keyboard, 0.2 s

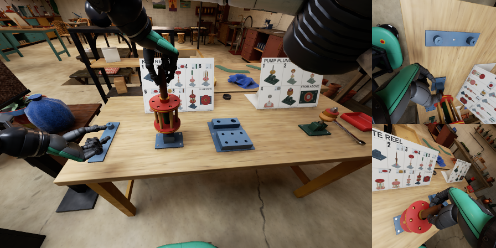R -74 164 383, -1 100 -1, 68 1 73, 18, tips 15 31 124, 24 63 125, 6 64 125, -10 43 56, -22 42 51. L -272 314 286, 66 14 74, 10 -99 10, 18, tips 15 -24 125, 15 -70 126, 6 -43 74, -10 -40 66, -22 -39 59. Base. Head -5 32. Camera 1247, 1 68 73, 100 -2 0

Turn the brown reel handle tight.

R> f2 e14 l1 x15 L> x1
